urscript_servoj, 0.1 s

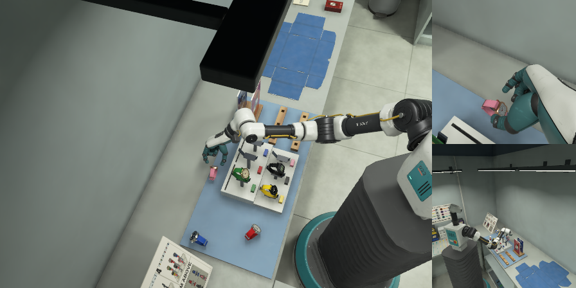R joints 26 28 80 37 -62 28, 602 -383 123, 21 44 -87, 91 -41 1, 28, tips 15 17 124, 15 77 125, 6 43 74, -10 40 66, -21 39 60. Torso joints 450. Base. Camera 667 263 1397, -6 -49 -87, -97 24 -7
servoj([0.4564, 0.4872, 1.4002, 0.6428, -1.0849, 0.4877])
rq_move(179)
set_thumb([0.015, 0.017, 0.124])
set_index([0.015, 0.077, 0.125])
set_middle([0.006, 0.043, 0.074])
set_ring([-0.010, 0.040, 0.066])
set_little([-0.021, 0.039, 0.060])
set_torso([0.450])
set_base([0.000, 0.000, 0.0000])

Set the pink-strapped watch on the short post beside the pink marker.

servoj([0.4584, 0.4631, 1.3462, 0.5942, -1.0337, 0.5302])
rq_move(181)
set_middle([0.006, 0.044, 0.073])
set_ring([-0.010, 0.041, 0.066])
set_base([0.000, 0.000, 0.0004])
